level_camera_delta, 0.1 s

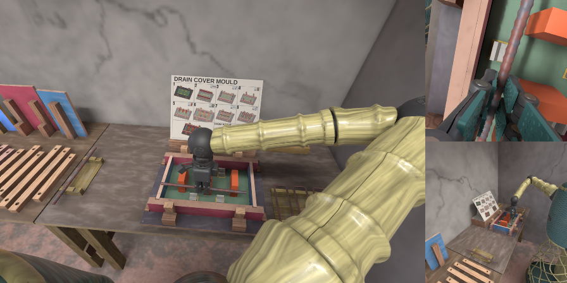R -19 614 432, 0 100 4, 11 -3 99, 11. Base. Camera 1492, 2 67 75, 100 -3 0

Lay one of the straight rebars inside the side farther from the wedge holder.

R513526501501497499497 B500500500
